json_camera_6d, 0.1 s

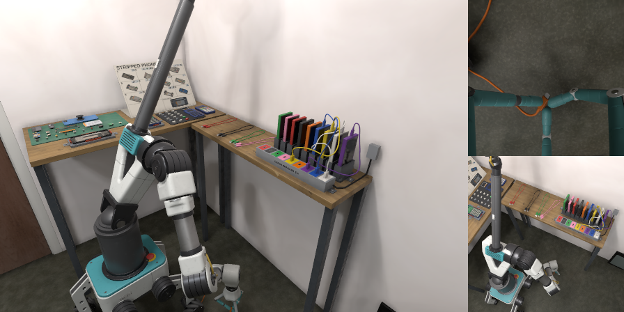R -10 792 1337, 0 88 47, 98 8 -16, 8, tips 0 -12 167, 8 6 165, -7 6 165. Base. Camera 1358, 0 -88 -47
{"arm": {"position": [-0.010, 0.792, 1.337], "rotation": [0.177, -0.461, 0.869, 0.984, 0.084, -0.156], "gripper": 0.008, "thumb": [0.000, -0.012, 0.167], "index": [0.008, 0.006, 0.165], "middle": [-0.007, 0.006, 0.165]}, "base": [0.000, 0.000, 0.000]}

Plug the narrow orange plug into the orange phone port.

{"arm": {"position": [-0.010, 0.771, 1.335], "rotation": [0.177, -0.461, 0.869, 0.984, 0.085, -0.155], "gripper": 0.000, "thumb": [0.000, -0.010, 0.165], "index": [0.007, 0.004, 0.165], "middle": [-0.006, 0.004, 0.165]}, "base": [0.000, 0.000, 0.000]}
